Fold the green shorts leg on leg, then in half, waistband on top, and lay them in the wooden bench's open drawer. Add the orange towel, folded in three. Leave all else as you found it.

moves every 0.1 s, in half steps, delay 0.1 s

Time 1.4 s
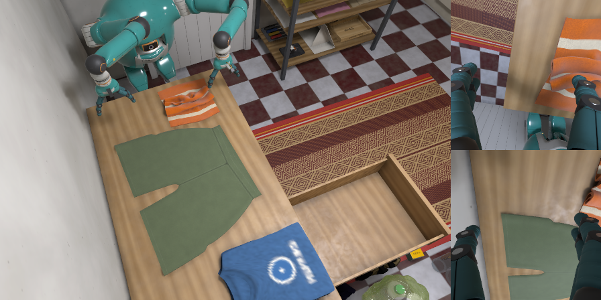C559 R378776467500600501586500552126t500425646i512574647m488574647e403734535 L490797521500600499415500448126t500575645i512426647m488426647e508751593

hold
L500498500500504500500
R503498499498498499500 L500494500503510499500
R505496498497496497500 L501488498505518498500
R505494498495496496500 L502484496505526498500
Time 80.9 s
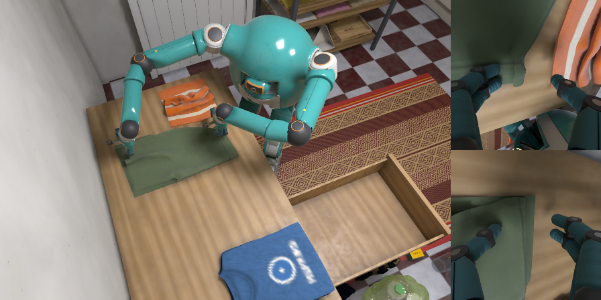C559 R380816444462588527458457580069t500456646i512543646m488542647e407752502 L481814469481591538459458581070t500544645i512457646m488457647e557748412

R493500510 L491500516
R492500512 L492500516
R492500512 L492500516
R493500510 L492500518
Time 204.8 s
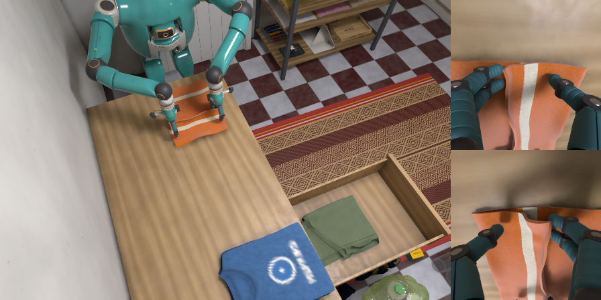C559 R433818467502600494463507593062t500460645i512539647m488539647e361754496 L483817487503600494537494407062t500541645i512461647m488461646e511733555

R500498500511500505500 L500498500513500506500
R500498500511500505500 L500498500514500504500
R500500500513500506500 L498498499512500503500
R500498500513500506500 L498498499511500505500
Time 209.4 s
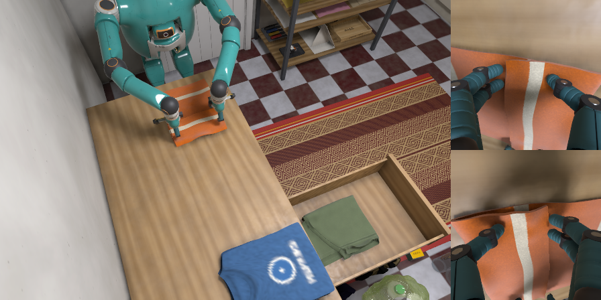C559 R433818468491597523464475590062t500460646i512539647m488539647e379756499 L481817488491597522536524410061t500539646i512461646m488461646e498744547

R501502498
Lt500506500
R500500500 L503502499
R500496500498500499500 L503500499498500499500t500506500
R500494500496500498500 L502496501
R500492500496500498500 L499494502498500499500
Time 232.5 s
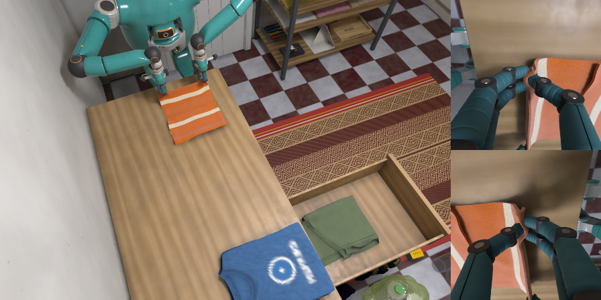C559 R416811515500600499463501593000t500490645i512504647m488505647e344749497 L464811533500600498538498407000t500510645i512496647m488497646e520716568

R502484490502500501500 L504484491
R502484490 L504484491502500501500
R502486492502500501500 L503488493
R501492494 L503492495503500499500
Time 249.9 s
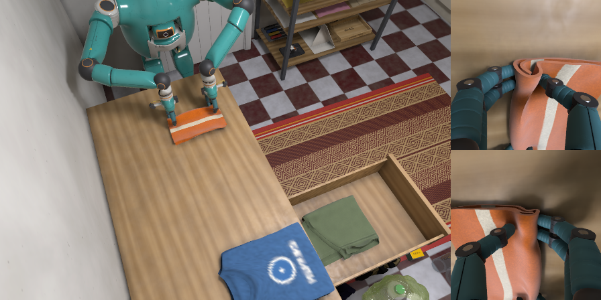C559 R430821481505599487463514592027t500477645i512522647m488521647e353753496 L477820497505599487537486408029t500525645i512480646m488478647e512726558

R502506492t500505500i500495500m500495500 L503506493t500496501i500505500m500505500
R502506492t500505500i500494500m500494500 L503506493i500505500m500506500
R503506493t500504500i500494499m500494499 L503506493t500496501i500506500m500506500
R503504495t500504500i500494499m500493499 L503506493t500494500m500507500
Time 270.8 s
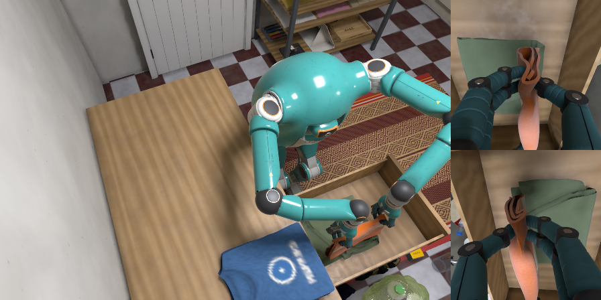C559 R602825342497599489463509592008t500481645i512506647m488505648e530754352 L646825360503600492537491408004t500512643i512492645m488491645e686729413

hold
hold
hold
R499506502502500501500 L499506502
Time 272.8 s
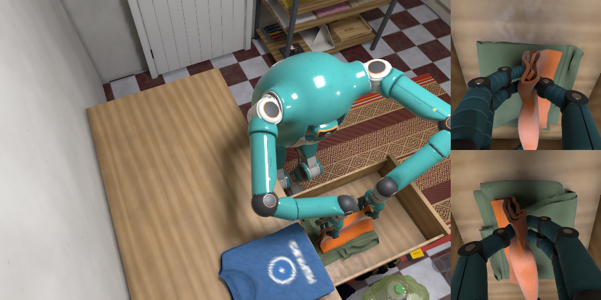C559 R595842357494600496463502593008t500481644i512506647m488505648e527764353 L640842375500600499538499407004t500512643i512492645m488491645e686736411

R493520521 L493520521502500501500
R492522523504500502500 L492520523504500502500
R493522521 L491520520
R492522518504500502500 L492522518502502501500
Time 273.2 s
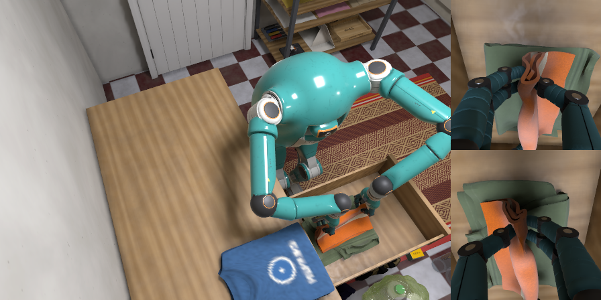C559 R593847362493600498463499593008t500481644i512506647m488505648e526767354 L638846379500600500538501407004t500512643i512492645m488491645e686739411

R491522520 L493522521504500502500
R493524521503500499500 L493522521
R493522519503500499500 L493522519502500501500
R493518515504500502500 L493518515e492508494
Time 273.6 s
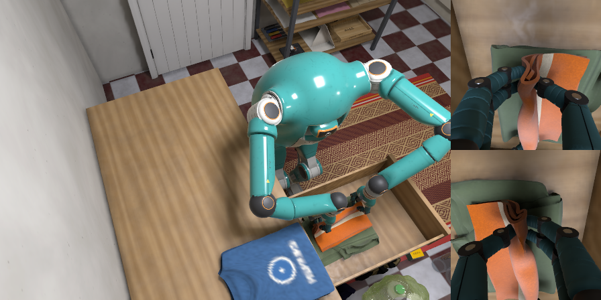C559 R592852366493600499463498593008t500481644i512506647m488505648e525770355 L636851384499600502538502407004t500512643i512492645m488491645e686743410

R496512509 L495514511502500501500
R498506504
R499502502
hold
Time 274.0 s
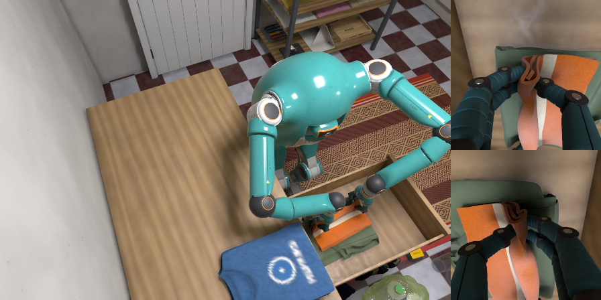C559 R591854368492600501463497593008t500481644i512506647m488505648e525772355 L635854386498600503538504407004t500512643i512492645m488491645e685744409

hold
Rt500524489i500479488m500477487 L500500500503500499500t500480490m500516493
R499500502504500502500t500514494i500491494m500490493 L499500502504500500500t500490495i500505497m500506497
R498500504505500503500t500495500i500514499m500514499 L498500504505500503500t500511501i500485501m500487501
R499498506507500503500t500481502i500527500m500528499 L498498504505500503500t500525502i500476502m500473501
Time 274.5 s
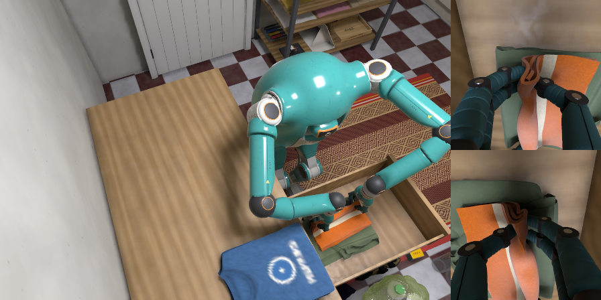C559 R591854368492600502463495593008t500481644i512507648m488506648e525772355 L635854386499600505538505408004t500512643i512492645m488490645e684744409

R499498506507500503500t500478502i500525499m500526499 L498498504505500503500t500528502i500472502m500473501
R497498505507500503500t500482501i500523499m500524499 L497498505507500503500t500520501m500480500
R497498505507500503500t500493500i500511499m500512499 L497500505507500503500t500508500i500490500m500492500
R498498504507500503500t500499500i500505500m500505500 L497500505507500503500t500501500
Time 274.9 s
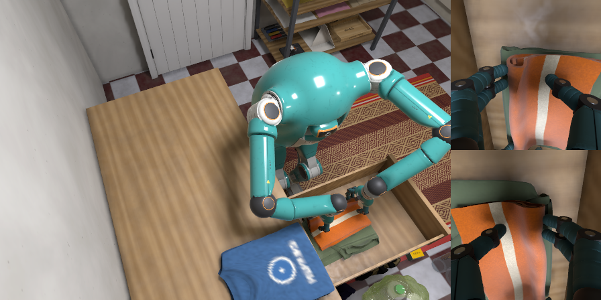C559 R590854370489599507463490592055t500461646i512534647m488533647e526772355 L635853387496599510538510408056t500538645i512465647m488464647e685745410

R498498504508500502500 L497498505507500503500
R498498504508500502500 L498498504507500503500
R498498504507500503500i500499500 L498498504507500503500
R498496504507500503500e507492499 L498496504507500503500
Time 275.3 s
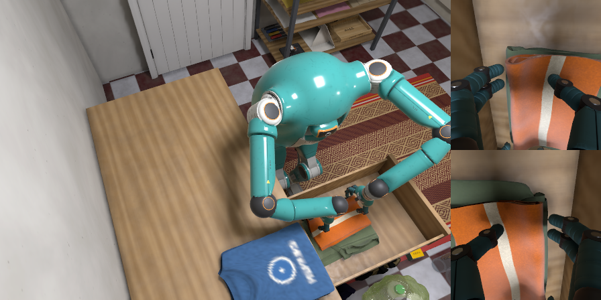C559 R590853371488598513463483591062t500460646i512539647m488538647e526772355 L634853388494599515537516409061t500540645i512462647m488462647e685746410

R498496504507500503500 L498496504507500503500
R498496504505500503500 L498496504507500503500
R497496505507500503500 L497496505507500503500
R498494504507500503500 L497494505507500503500
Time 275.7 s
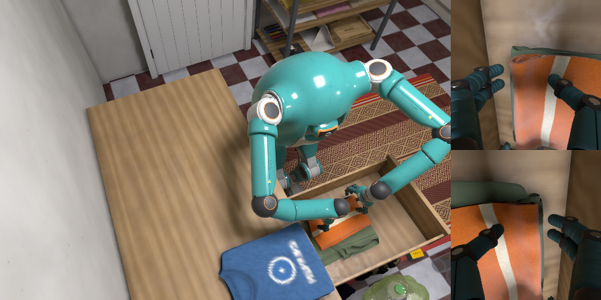C559 R589852372485597518464478590061t500460646i512538647m488538647e527772355 L634852389491597521537522410061t500540645i512462647m488462647e686747410

R500494504507500503500 L497494505507500503500
R499494506507500503500 L498494504505500503500
R497494505506500501500 L498494504505500503500
R497494505506500501500 L497494505507500503500
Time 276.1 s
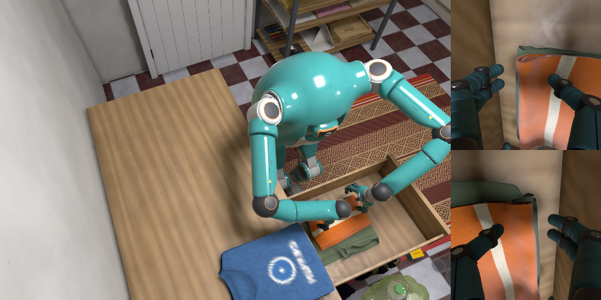C559 R589851373483596523464472589061t500460646i512538647m488538647e528772355 L633851390489596526536528411061t500540645i512462647m488462647e686748411

R498494504505500503500 L497494505506500501500
R499496502505500503500 L500496504504502500500
hold
L500500500
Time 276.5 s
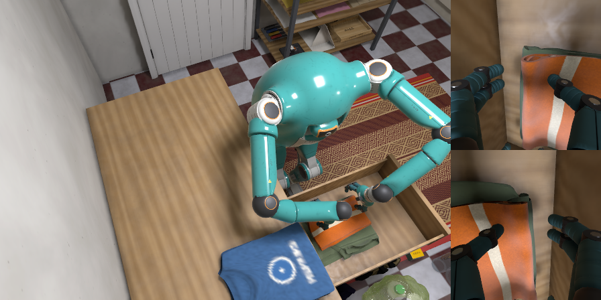C559 R588850374482594528465468588061t500460646i512538647m488538647e528771355 L633850392488595530536532412061t500540645i512462647m488462647e686749411

hold
hold
R501488498496500498500t500492500i500509500m500508500 L501490498496500498500t500508500i500491500m500492500
R503476497490500498500t500483500i500517500m500517500 L503476495492500498500t500517500i500483500m500483500
R506462492488500497500t500477500i500524500m500524500 L506462492490498498500t500523500i500476500m500476500
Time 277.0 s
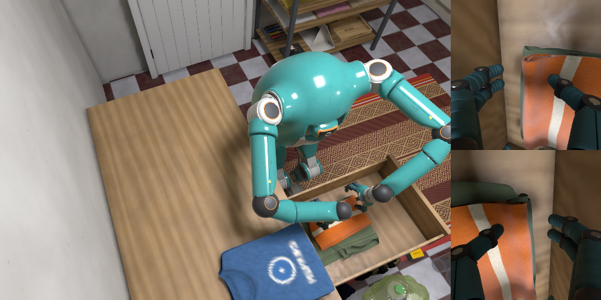C559 R588849374482595527464468588064t500459646i512539647m488540647e528771355 L633849391489595529535531412063t500541646i512460647m488461647e687748411

R507454490489500495500t500474500i500526500m500524500 L507454490489498495500t500527500i500476500m500476500
R508450486489500495500t500482500i500520499m500520499 L508450488489500495500t500519500i500480499m500480499
R508450486491500496500 L508450486489502495500t500509500m500487499
R509448484491500496500t500494499i500505500 L509450484491500496500t500506499i500494499e504454511
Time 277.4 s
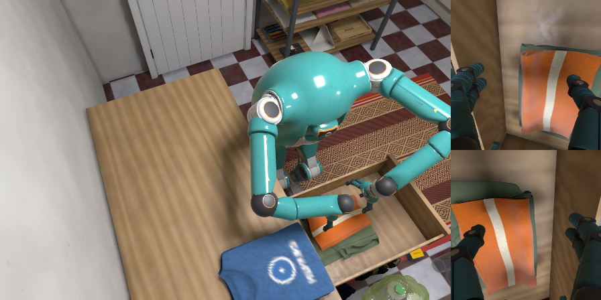C559 R590839371485597518463477590122t500430646i512569647m488568647e526765354 L635839389491597521537523410122t500571646i512432647m488432647e689739413

R509450484491500496500i500502500m500502500 L509450484491500496500t500503499i500498500
R509452484492500494500t500498499 L511452485491500496500
R510452483494500495500 L510452487493500497500
R509450484493500497500 L508452486493500497500
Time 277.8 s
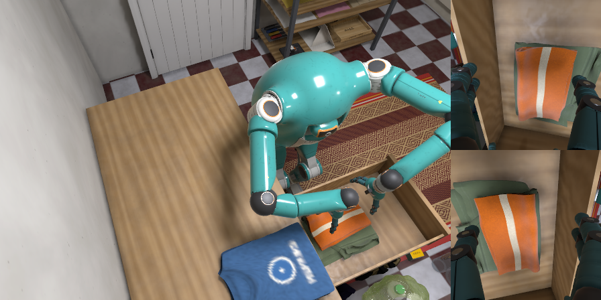C559 R592828368489599511463485592126t500424645i512574647m488574647e525758353 L637828386494599513537514408126t500575645i512426646m488426646e690730416

R508448486493500497500 L508450486493500497500
R508450488495500497500 L510448487495500497500
R507450490495500496500 L509448489495500497500
R506448492495500496500 L509450491495500497500
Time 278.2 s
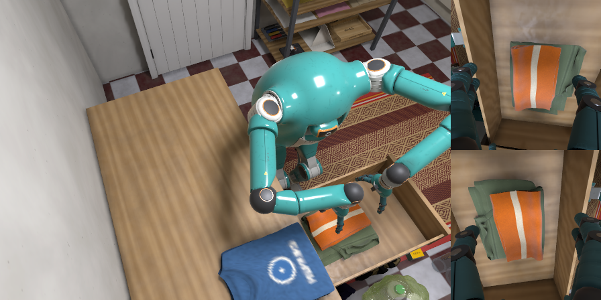C559 R594817364492599506463491592126t500425645i512574647m488574647e525752352 L639817383497600508538509408126t500575645i512426647m488426646e692723420

R504448491497500497500 L510450493496500498500
R504448491498500495500 L511450496496500498500
R503448493498500495500 L511448496496500498500e505470522
R501448494497500497500e495466502 L511448496496500498500e502468521
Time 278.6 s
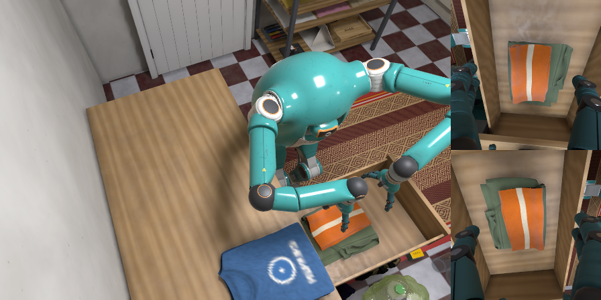C559 R595806362496600504462495592126t500425645i512574647m488574647e524746352 L641806381498600504538505408126t500575645i512426647m488426646e693717424

R501448494497500497500 L511450496496500498500
R503448493497500497500 L512448497496500498500
R503452495497500497500 L512452497
R502460496 L510460498498500499500
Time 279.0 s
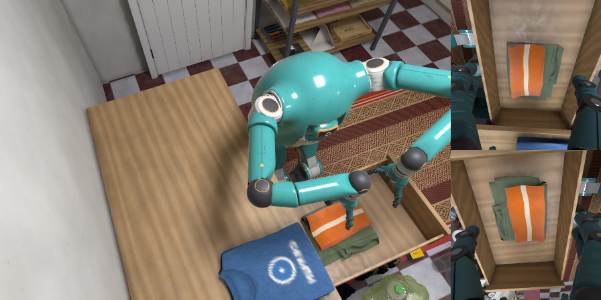C559 R596794361499600501462498593126t500425645i512574647m488574647e522739352 L644794380499600501538501407126t500575645i512426647m488426646e694711429

R500472496 L507472499498500499500
R502484496 L503484499
R500496500
hold
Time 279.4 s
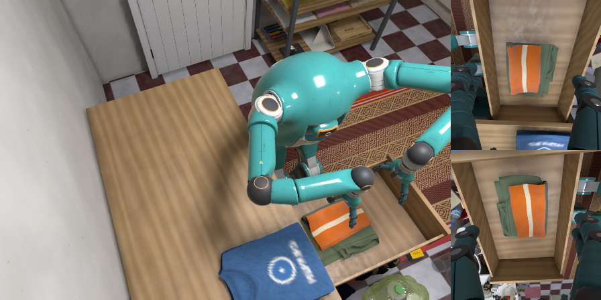C559 R596787360500600500462500593126t500425645i512574647m488574647e522736353 L645787380500600500538500407126t500575645i512426647m488426646e695708432

hold
hold
hold
hold
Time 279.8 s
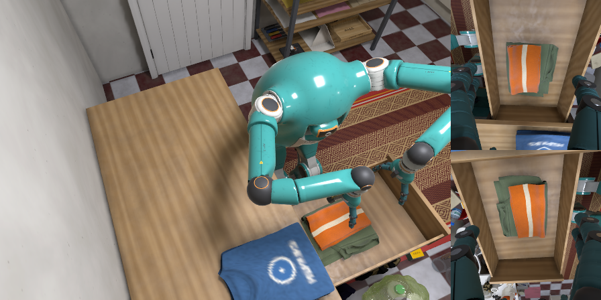C559 R596788360499600500462499593126t500425645i512574647m488574647e522736353 L645787380500600500538500407126t500575645i512426647m488426646e695708432

hold
hold
hold
hold
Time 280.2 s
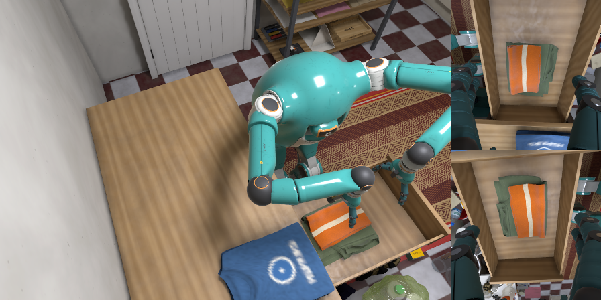C559 R596788360499600500462499593126t500425645i512574647m488574647e522736353 L645787380500600500538500407126t500575645i512426647m488426646e695708432

done
